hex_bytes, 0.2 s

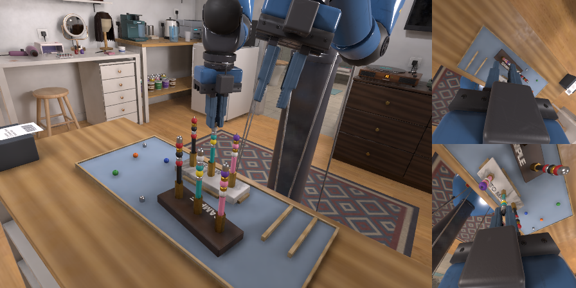R 14 225 567, 0 100 0, -92 0 -40, 11. L 85 99 356, -22 94 -26, -96 -17 20, 23. Base. Camera 404, 3 45 89, 100 -7 0

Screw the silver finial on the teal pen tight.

8008008007FA7F9D2CE98800800800800800800C28800800800
